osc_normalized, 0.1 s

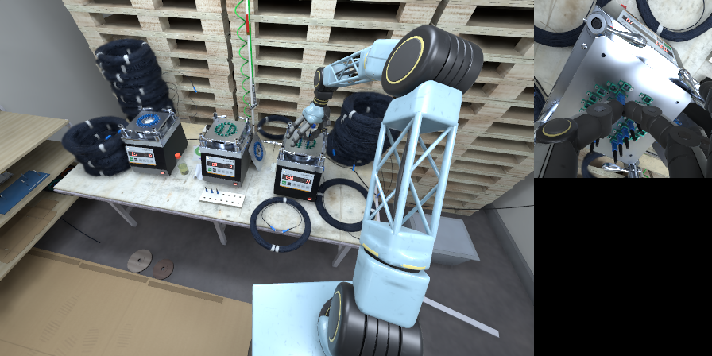R 822 -32 334, -2 10 -100, -24 97 10, 0, tips 0 -12 175, 30 95 176, 0 10 178, -30 95 176. Base. Head -2 50. Camera 18 200 989, 65 -2 -76, -4 -100 0

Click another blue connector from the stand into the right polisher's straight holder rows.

[-0.001, -0.001, -0.025, 0.000, 0.000, 0.000, 1.00, 0.000, 0.000, 0.000, 0.000, 0.000, 0.000, 0.000, 0.000, 0.000, 0.000, 0.000, 0.000, 0.000, 0.000, 0.000, 0.000, 0.000]
